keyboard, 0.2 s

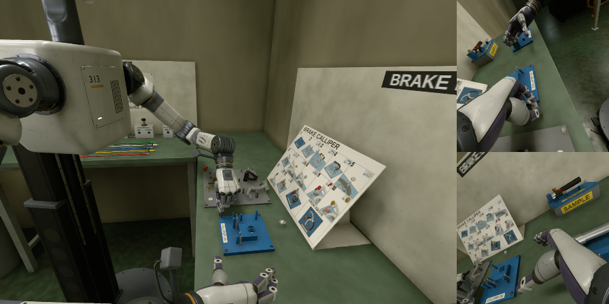R 41 390 308, 25 36 90, 96 0 -27, 96, tips 15 -12 123, 21 106 124, 4 106 125, -13 107 122, -28 104 102. L -19 448 586, -14 99 -5, -33 0 94, 2, tips 15 -35 124, 17 -59 125, 6 -44 66, -9 -40 58, -21 -40 52. Base. Camera 474, 1 37 93, 100 -2 0

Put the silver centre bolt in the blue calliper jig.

L> d9 r22 s9 e2 x2 middle 0 0 -1 little 0 0 -1
